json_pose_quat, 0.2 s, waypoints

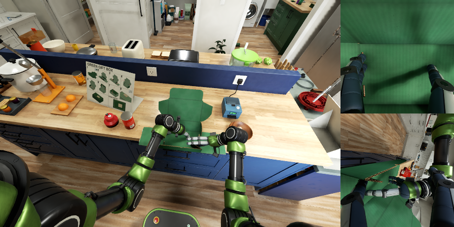R 491 -63 1008, -6 92 -38, -32 34 88, 126, tips 0 -75 145, 12 74 147, -12 74 147. L 585 30 928, 29 1 -96, -6 -100 -3, 126, tips 0 75 145, 12 -74 147, -12 -74 147. Base. Head 8 50. Camera 108 10 1711, 64 9 -77, 14 -99 0
{"right": {"position": [0.491, -0.063, 1.008], "rotation": [0.066, -0.153, 0.817, 0.553], "gripper": 0.126, "thumb": [0.000, -0.075, 0.145], "index": [0.012, 0.074, 0.147], "middle": [-0.012, 0.074, 0.147]}, "left": {"position": [0.585, 0.030, 0.928], "rotation": [0.009, -0.988, 0.033, -0.148], "gripper": 0.126, "thumb": [0.000, 0.075, 0.145], "index": [0.012, -0.074, 0.147], "middle": [-0.012, -0.074, 0.147]}, "base": [0.000, 0.000, 0.000], "head": [0.140, 0.873]}

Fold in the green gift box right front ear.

{"right": {"position": [0.477, -0.055, 1.005], "rotation": [0.062, -0.159, 0.812, 0.558], "thumb": [0.000, -0.075, 0.146]}, "left": {"position": [0.583, 0.031, 0.919], "rotation": [0.021, -0.988, 0.036, -0.146], "gripper": 0.117, "thumb": [0.000, 0.069, 0.148], "middle": [-0.012, -0.069, 0.149]}}
